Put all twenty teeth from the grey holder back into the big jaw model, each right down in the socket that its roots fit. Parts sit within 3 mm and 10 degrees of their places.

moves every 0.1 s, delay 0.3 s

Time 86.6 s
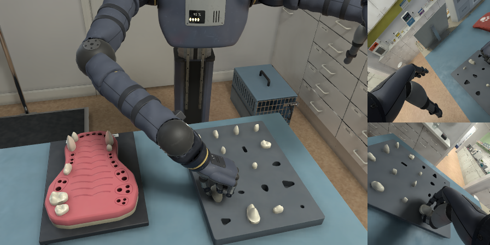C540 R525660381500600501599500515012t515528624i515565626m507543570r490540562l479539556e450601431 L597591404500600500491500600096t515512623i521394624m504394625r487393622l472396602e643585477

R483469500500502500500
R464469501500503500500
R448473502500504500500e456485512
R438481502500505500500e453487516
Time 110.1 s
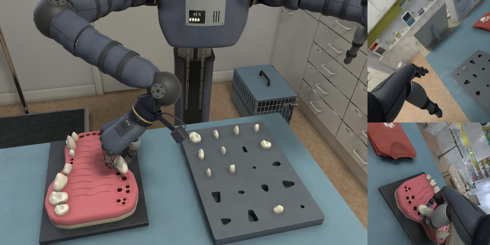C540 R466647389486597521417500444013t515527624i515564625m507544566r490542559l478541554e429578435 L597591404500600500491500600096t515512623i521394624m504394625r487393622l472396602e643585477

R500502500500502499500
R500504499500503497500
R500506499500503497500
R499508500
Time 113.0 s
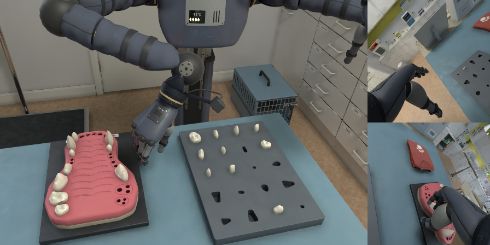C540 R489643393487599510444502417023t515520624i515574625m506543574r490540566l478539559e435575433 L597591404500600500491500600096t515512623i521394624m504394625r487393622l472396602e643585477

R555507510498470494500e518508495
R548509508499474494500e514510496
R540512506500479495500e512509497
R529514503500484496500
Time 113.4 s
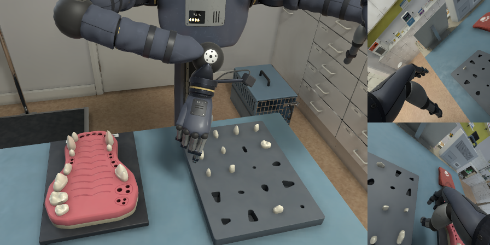C540 R515644398492600502490501401023t515520624i515574625m506543574r490540566l478539560e443575431 L597591404500600500491500600096t515512623i521394624m504394625r487393622l472396602e643586477

R519515502500489497500
R509513501500495498500
R502511501
hold
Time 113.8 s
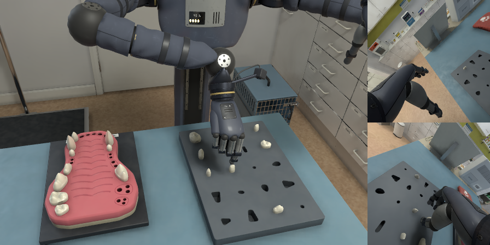C540 R535649401499600499525500403023t515520624i515574625m506543574r490540566l478539560e450581429 L597591404500600500491500600096t515512623i521394624m504394625r487393622l472396602e643586476

hold
hold
hold
R500504499501500500500t500505500i500495500
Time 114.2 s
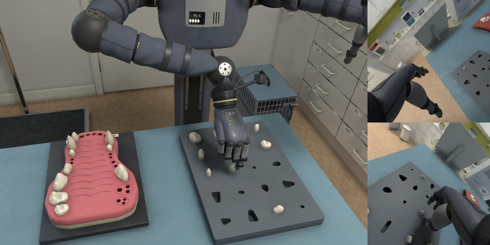C540 R536653402500600499528499404023t515520624i515574625m506543574r490540566l478539560e451583429 L597591404500600500491500600096t515512623i521394624m504394625r487393622l472396602e643586476

R499509499
R499514499t500505500i500495500
R500516499t500504500i500495500
R500514500i500496499
R500511500t500506498i500492498m500500497r500500497l501501498
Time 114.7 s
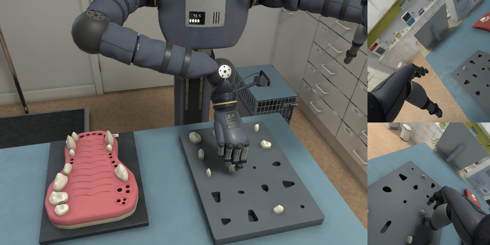C540 R536656401500600500528500404017t515525624i515570626m506543574r490540566l478539560e451585429 L597591404500600500491500600096t515512623i521394624m504394625r487393622l472396602e643586476

R500507501t500501500i500498500m500501500r500501500l501500500
R500504501t500504499i500496499m500500499r500500499l500500499
Rt499498501i499503501m500500502r500500502l500500501
Rr500500501
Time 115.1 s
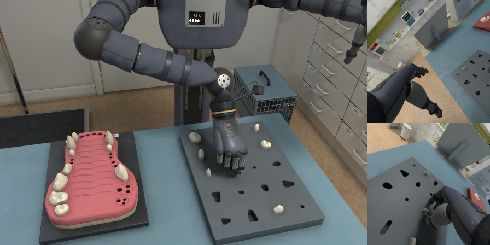C540 R536662401500600500528500404008t516530623i516563624m506543572r490540565l479539559e452588429 L597591404500600500491500600096t515512623i521394624m504394625r487393622l472396602e643586476

Ri499504501
Rt500498501
Rt500503501i500498501
R499501500500501500500t500505500
Rt500506500i501495500
Rt500507500i501493500
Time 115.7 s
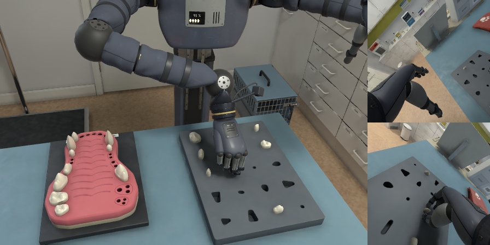C540 R536662401500600500528500404010t515529624i515564625m506543574r490540566l479539560e452589429 L597591404500600500491500600096t515512623i521394624m504394625r487393622l472396602e643586476

Rt500505500i501493500
Rt500501499
Rt500506498i501493498m500500499r500500499
Rt501509497i502490496m500500497r500500497l500500497
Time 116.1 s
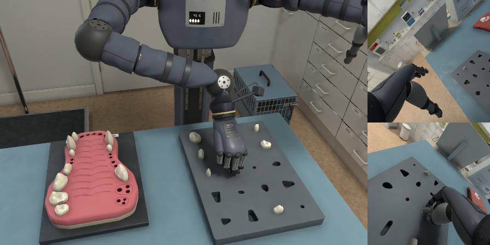C540 R536662401500600500527500404002t515535625i516560627m506543574r490540566l479539560e452589429 L597591404500600500491500600096t515512623i521394624m504394625r487393622l472396602e643586476

Ri501491496
R499500501t501511497i501490497m500500497r500500497
R499498501t501510497m500500497r500500497l501501498
R500494500m500500497r500500497l501501498
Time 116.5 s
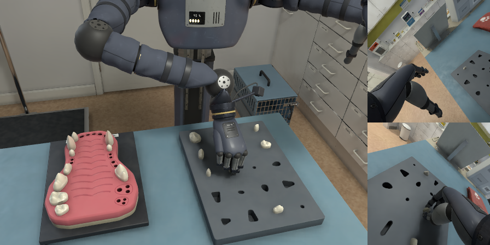C540 R536662401500600500527500404001t515535625i516558626m506544572r490540564l479539558e452589429 L597591404500600500491500600096t515512623i521394624m504394625r487393622l472396602e643586476

R500489500e502489499
R500483500m500500497r500501497l500500498e500487500 Le501500501
R499479501e495489500
R493473502500495500500e488484502
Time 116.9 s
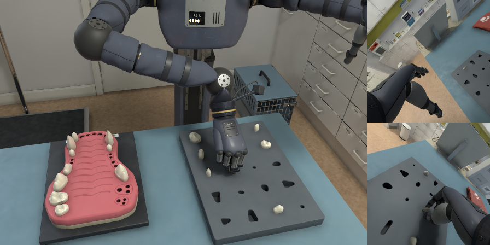C540 R536660401500600500527500404001t515536625i516559626m506544569r490540561l479540555e451588429 L597591404500600500491500600096t515512623i521394624m504394625r487393622l472396602e643586476

R485470505500487500500m500501498r499501499l500501499e474479506 Le499501499
R473470508500477500500
R462475512501468501500
R457479512501464500500
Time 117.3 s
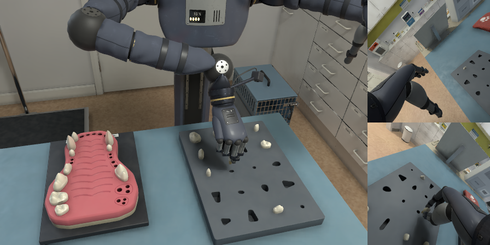C540 R534649402500600500533500406001t515536625i516559626m506544566r490541558l479540553e449582429 L597591404500600500491500600096t515512623i521394624m504394625r487393622l472396602e643585477

R457487513501463499500e448486529
R462492512500466499500e459489527
R467495510500470499500e466498524
R468498510501471500500e472504521
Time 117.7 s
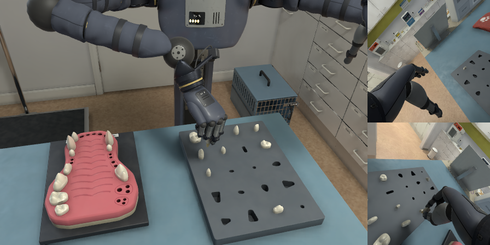C540 R517640406499600500573501432001t515536625i516559626m506545565r490542558l478541553e426574437 L596591404500600500491500600096t515512623i521394624m504394625r487393622l472396602e643586476

R466500510501471500500e476510519
R465500510501470500500
R462501511501467500500
R459501512501464500500
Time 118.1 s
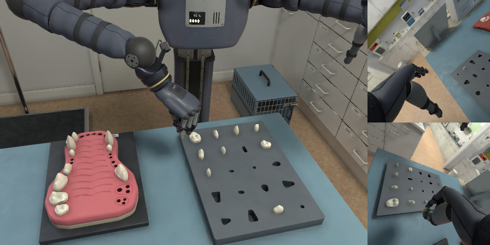C540 R502638411500600500596500472001t515536625i516559626m506545565r490542558l478541553e410572448 L597591404500600500491500600096t515512623i521394624m504394625r487393622l472396602e643586476

R458501513501463500500
R458501513501463500500e494506506
R457501514501462501500e496501505
R457501514501462501500e499500501
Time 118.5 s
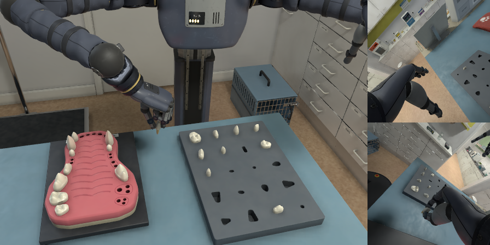C540 R485638416500600499598500522001t515536625i516559626m506545565r490542558l478541553e401579455 L596591404500600500491500600096t515512623i521394624m504394625r487393622l472396602e643586476

R457501513501463501500e499502501
R457501512501463501500e498498503
R460503513501466501500
R465502510501470501500
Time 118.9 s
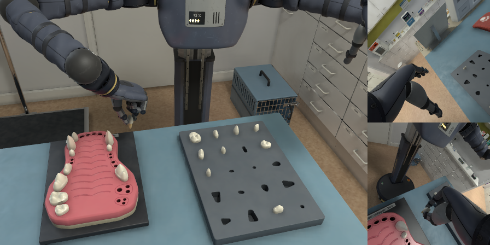C540 R466638421501600499570500571001t515536625i516559626m506545565r490542558l478541553e399581457 L597591404500600500491500600096t515512623i521394624m504394625r487393622l472396602e643586476

R472503508501475502500
R479504507501481502500
R487506504501489501500
R494508502500495501500
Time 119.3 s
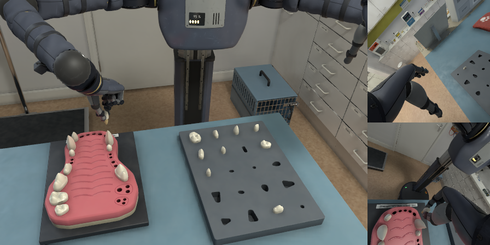C540 R450639426501600500529500596001t515536625i516559626m506545565r490542558l478541553e397581460 L597591404500600500491500600096t515512623i521394624m504394625r487393622l472396602e643586476

R498506500500498501500
R500503500
hold
hold
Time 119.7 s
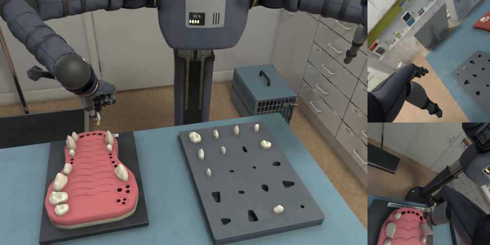C540 R445642427500600500514500599001t515536625i516559626m506545565r490542558l478541553e396582460 L596591404500600500491500600096t515512623i521394624m504394625r487393622l472396602e643586476

hold
R500505499501500499500e501498499 Le500496501
R500510498502500498500e503499496
R500516499502500499500
R500518500t502509498m500500499
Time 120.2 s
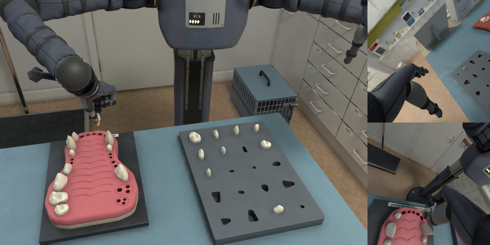C540 R445642427500600500514500599001t515536625i516559626m506545565r490542558l478541553e397582460 L597591404500600500491500600096t515512623i521394624m504394625r487393622l472396602e643586476

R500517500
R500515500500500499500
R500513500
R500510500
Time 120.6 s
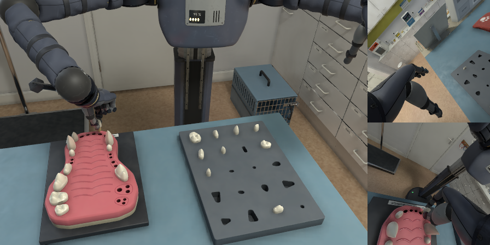C540 R445649427501600503514497599002t515535625i516558626m506545565r490542558l478541553e398584458 L597591404500600500491500600096t515512623i521394624m504394625r487393622l472396602e643586477

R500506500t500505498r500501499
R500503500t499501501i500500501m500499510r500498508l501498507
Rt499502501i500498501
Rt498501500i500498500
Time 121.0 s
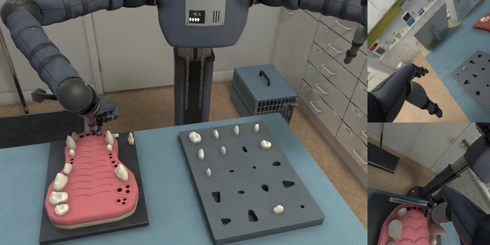C540 R445654427502600503514497599000t516541624i517552625m506545564r490542558l478541553e398586458 L597591404500600500491500600096t515512623i521394624m504394625r487393622l472396602e643586477

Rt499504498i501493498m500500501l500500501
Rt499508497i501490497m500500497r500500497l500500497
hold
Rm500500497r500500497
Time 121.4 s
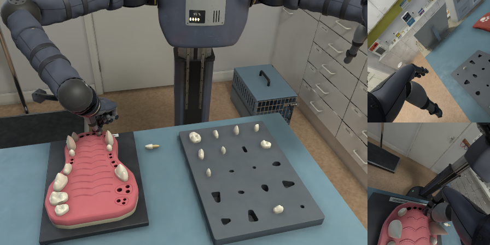C540 R445654427502600502514497599000t516541625i516553626m507544574r490540565l479539559e398586458 L597591404500600500491500600096t515512623i521394624m504394625r487393622l472396602e643586477

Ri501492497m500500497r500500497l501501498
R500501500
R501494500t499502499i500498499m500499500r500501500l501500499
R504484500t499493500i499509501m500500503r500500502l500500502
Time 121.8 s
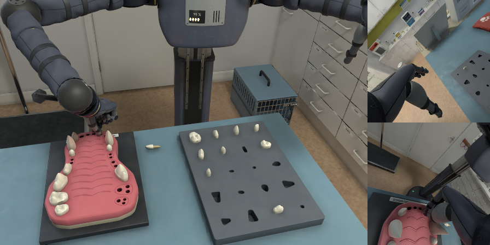C540 R445654427502600502514497599000t516541624i517552626m507544570r490540562l479539556e398586458 L597591404500600500491500600096t515512623i521394624m504394625r487393622l472396602e643586477

R519476501500498499500t499487500i498517501m500500505
R537474502499495499500r500500502l500500502e512490484
R552483502498493498500t500492500i499512499m500500503r500500502l500500502e522492477
R558496502499493498500i500505499r500500502e528499471
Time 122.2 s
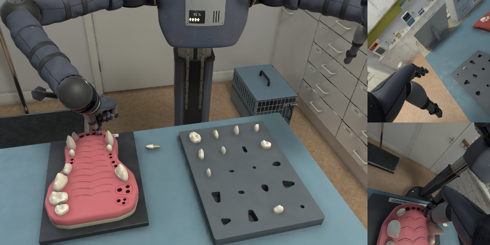C540 R447650427502600503514497599000t515537625i516553626m507543571r490540562l479540556e399584457 L596591404500600500491500600096t515512623i521394624m504394625r487393622l472396602e643586477

R552511501499494498500r500500502e530505473
R541522501499495497500l500499501
R526525502
R514524501499499499500
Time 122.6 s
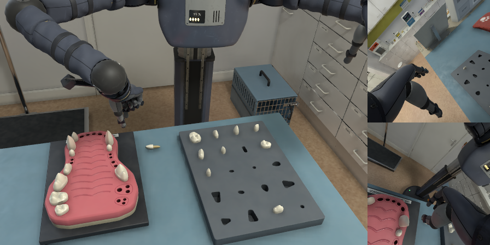C540 R467644428504600501505499600014t515527625i515567626m507543574r490540564l478540558e407582449 L597591404500600500491500600096t515512623i521394624m504394625r487393622l472396602e643586477

R506518500499499499500l501500500
R502512500
R501506500
hold
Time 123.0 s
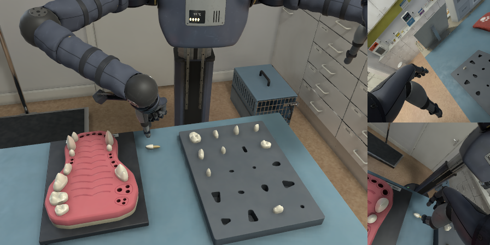C540 R480654428506600500500500600014t515526625i515568625m507543575r490540566l478539559e416588442 L597591404500600500491500600096t515512623i521394624m504394625r487393622l472396602e643585477

hold
hold
R500502500i500499500
R500505500
R499509500500499500500
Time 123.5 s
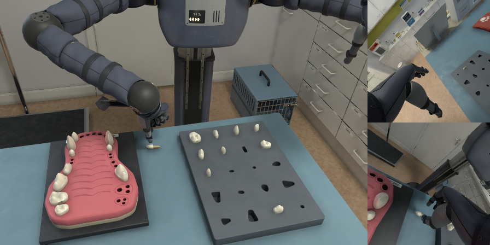C540 R481658428507600500500500600015t515526625i515568625m507543575r490540566l479539559e417589442 L597591404500600500491500600096t515512623i521394624m504394625r487393622l472396602e643585477

R499511499
R500512499
R500513499e502503499
R500512499500499500500e502502499
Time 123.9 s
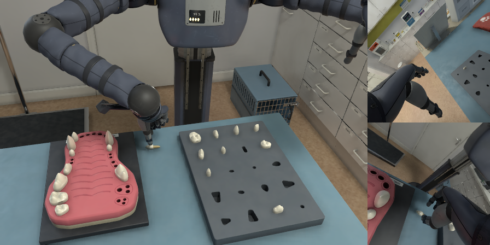C540 R480661428507600500499500600014t515526625i515567625m507543575r490540566l479539559e418591442 L597591404500600500491500600096t515512623i521394624m504394625r487393622l472396602e643585477

R500509499
R500507500
R500504500
R500502500
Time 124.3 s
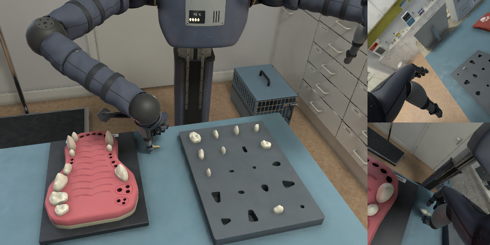C540 R480666428507600500498500600014t515526625i515567625m507543575r490540566l479539559e419593441 L597591404500600500491500600096t515512623i521394624m504394625r487393622l472396602e643586477

hold
hold
hold
R500502500t500506500i500495500
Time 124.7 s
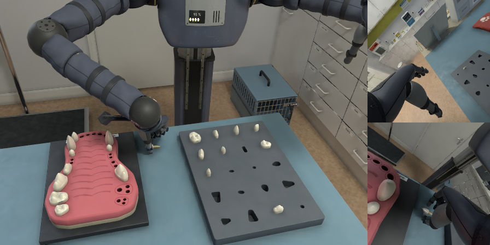C540 R480668428507600500498500600014t515526625i515567625m507543575r490540566l479539559e419594441 L597591404500600500491500600096t515512623i521394624m504394625r487393622l472396602e643586477

R500503500
R500502500t500506500i500495500
R500501500t500505500i500494500
Rt500505500
Rt500506500i501494500
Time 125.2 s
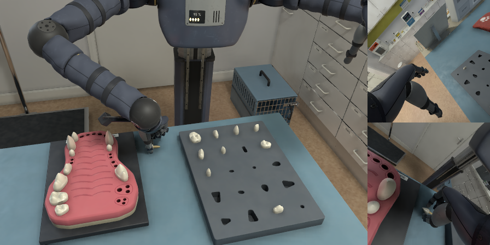C540 R480668428507600500498500600007t515531625i515563626m507543575r490540566l479539559e419594441 L597591404500600500491500600096t515512623i521394624m504394625r487393622l472396602e643586477

Rt500503499i501496499
Rt500507497i501492497m500500498r500501499l500500499
Rt501507497i502491497m500500497r500500497l500500497
Rt501509497i502490497m500500497
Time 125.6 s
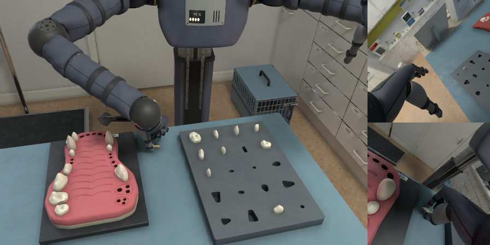C540 R481668428507600500498500600002t515535625i516560627m507543575r490540566l479539559e419594441 L597591404500600500491500600096t515512623i521394624m504394625r487393622l472396602e643586477

R500500500m500500497r500500497l501500497
R500498500t501508498i501491497m500500497r500500497
R499494500m500500497l501501498
R499489500m500500497r500501497l500501498
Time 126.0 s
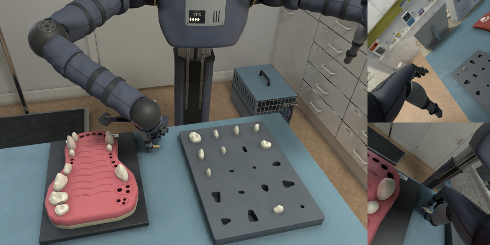C540 R481668428507600500498500600001t515535624i516559626m507544572r490540563l479539557e420594441 L597591404500600500491500600096t515512623i521394624m504394625r487393622l472396602e643586477

R500484500
R501481500500501500500m500500497l500501498
R502485496500509500500
R504491493500518500500m500501498r499501499l500501499e493494504
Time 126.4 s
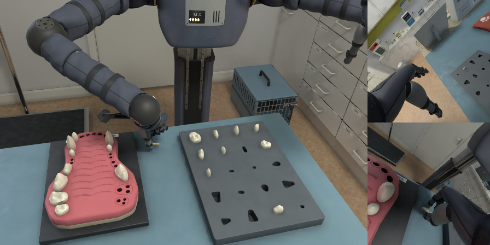C540 R480665428507600500498500600001t515535624i516558626m507544568r490540559l479540554e419593441 L597591404500600500491500600096t515512623i521394624m504394625r487393622l472396602e643586477

R506495489500526500500e492496505
R508496487500532500500e490499507
R509498486500535500500e488501509
R510500486500535499500e487501510
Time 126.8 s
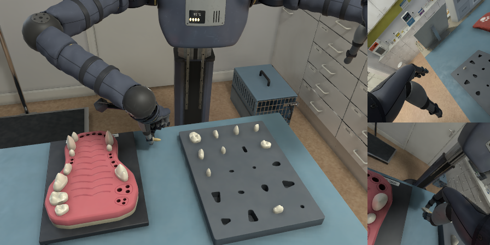C540 R482659425506600498523500597002t515535624i516558626m507545565r490541558l479541552e416590443 L597591404500600500491500600096t515512623i521394624m504394625r487393622l472396602e643586477

R510501486500535499500e486500511
R509501485499535500500e488500510
R509501485499535500500e488497510
R509502486499535499500
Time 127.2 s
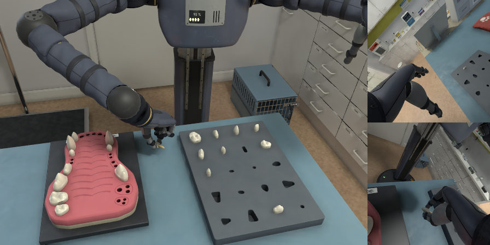C540 R487659418505600496570500572002t515535624i516558626m507545565r490542558l478542552e411590446 L597591404500600500491500600096t515512623i521394624m504394625r487393622l472396602e643586476

R508503488499532500500
R507503489500527500500
R506503491500521499500
R505504494499516499500
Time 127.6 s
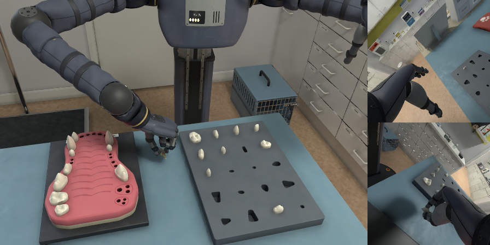C540 R490659412502600494594500533002t515535624i516558626m507545565r490542558l478542552e407589449 L597591404500600500491500600096t515512623i521394624m504394625r487393622l472396602e643586476

R503505496499510500500
R501506499500505500500e501498499
hold
R500501500
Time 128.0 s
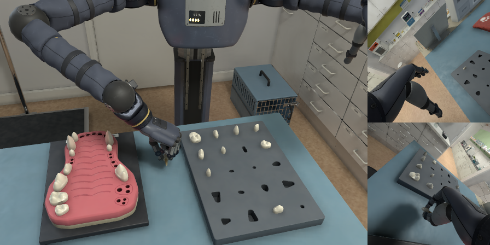C540 R493661409500600493600500504002t515535624i516558626m507545565r490542558l478542552e406589450 L597591404500600500491500600096t515512623i521394624m504394625r487393622l472396602e643586476

hold
hold
R500504500499500500500
R500508499
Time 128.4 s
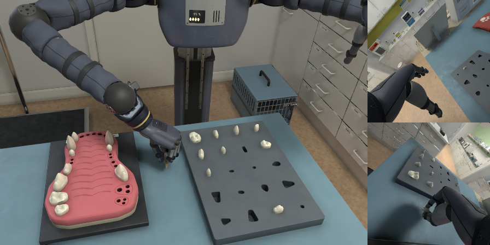C540 R493662409500600493600500501002t515535624i516558626m507545565r490542558l478542552e406588450 L597591404500600500491500600096t515512623i521394624m504394625r487393622l472396602e643585477

R500510499
R500510500
R500508500
R500506500
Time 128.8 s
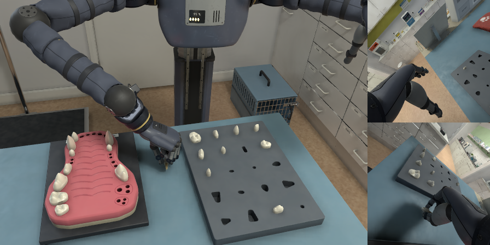C540 R493665408500600493600500501002t515535624i516558626m507545565r490542558l478542552e406589450 L597591404500600500491500600096t515512623i521394624m504394625r487393622l472396602e643585477

R500504500500501501500
hold
R499500500500500500500
hold
